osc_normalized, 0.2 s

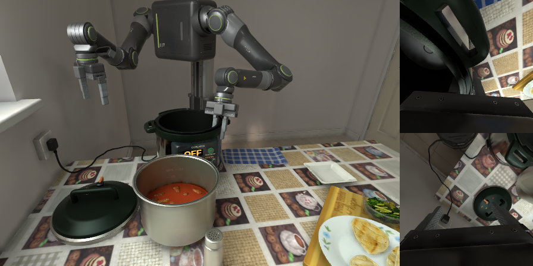R 604 59 1065, 0 0 -100, 0 100 0, 110. L 367 426 935, 30 7 -95, -23 97 0, 20. Camera 995 812 1281, -73 -54 -42, -60 80 0

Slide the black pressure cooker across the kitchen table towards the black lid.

[0.000, -0.001, 0.000, 0.000, 0.000, 0.000, -1.00, 0.107, -0.135, 0.000, 0.004, -0.002, -0.050, 1.00]
